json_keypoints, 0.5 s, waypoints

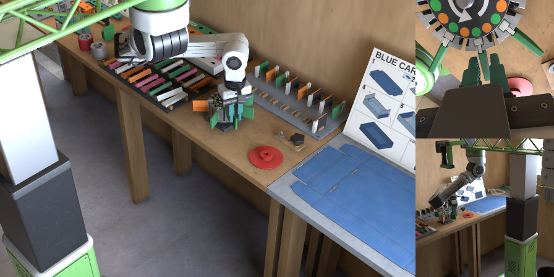R 610 4 67, 0 0 -100, 91 -41 0, 18. Base. Camera -415 -911 1161, 53 54 -65, 70 -71 -1
{"arm": {"points": [609.4, 4.5, 187.3, 592.4, 12.1, 67.2, 626.9, -3.5, 67.3]}, "base": [0.0, 0.0, 0.000]}

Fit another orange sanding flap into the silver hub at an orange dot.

{"arm": {"points": [644.0, -26.1, 218.1, 626.5, -13.7, 98.0, 662.3, -39.2, 98.2]}, "base": [0.1, -0.1, 0.000]}
